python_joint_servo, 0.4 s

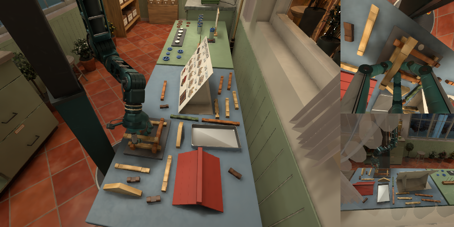R joints 89 -14 105 -25 -69 -129, 51 -245 102, 9 8 -99, 71 69 12, 21, tips 0 -22 153, 15 8 152, -15 9 152. Torso joints 813. Base. Camera -84 -674 666, 39 58 -71, 82 -58 -3
arm.servo_j([1.551, -0.241, 1.838, -0.441, -1.209, -2.249])
arm.gripper.move(0.021)
arm.move_thumb(0.000, -0.022, 0.153)
arm.move_index(0.015, 0.008, 0.152)
arm.move_middle(-0.015, 0.009, 0.152)
torso.move(0.813)
base.move(0.000, 0.000, 0.000)

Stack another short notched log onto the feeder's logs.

arm.servo_j([1.559, -0.241, 1.840, -0.436, -1.206, -2.257])
arm.gripper.move(0.006)
arm.move_thumb(0.000, -0.016, 0.151)
arm.move_index(0.013, 0.005, 0.150)
arm.move_middle(-0.012, 0.006, 0.150)
base.move(0.000, 0.000, -0.001)
